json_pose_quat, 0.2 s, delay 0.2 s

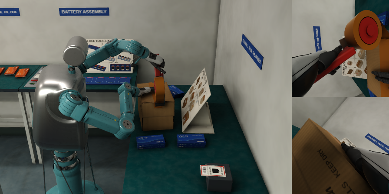R 559 65 142, 42 15 -90, 85 29 44, 30, tips 56 103 74, 28 144 97, 5 153 102. L 608 28 381, 35 61 -71, -87 49 -2, 0, tips 65 -98 76, 22 -43 77, 5 -43 71. Base. Camera 215 -1705 1066, 16 88 -45, 98 -18 -1
{"right": {"position": [0.559, 0.065, 0.142], "rotation": [0.130, 0.566, 0.792, 0.186], "gripper": 0.030, "thumb": [0.056, 0.103, 0.074], "index": [0.028, 0.144, 0.097], "middle": [0.005, 0.153, 0.102]}, "left": {"position": [0.608, 0.028, 0.381], "rotation": [0.332, -0.469, 0.797, 0.186], "gripper": 0.000, "thumb": [0.065, -0.098, 0.076], "index": [0.022, -0.043, 0.077], "middle": [0.005, -0.043, 0.071]}, "base": [0.000, 0.000, 0.000]}

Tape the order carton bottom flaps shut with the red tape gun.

{"right": {"position": [0.558, 0.065, 0.134], "rotation": [0.121, 0.569, 0.795, 0.171], "gripper": 0.015, "thumb": [0.056, 0.103, 0.075], "index": [0.027, 0.141, 0.101], "middle": [0.005, 0.145, 0.111]}, "left": {"position": [0.610, 0.048, 0.397], "rotation": [0.309, -0.482, 0.805, 0.156], "thumb": [0.064, -0.096, 0.079], "index": [0.022, -0.043, 0.071], "middle": [0.005, -0.045, 0.063]}}
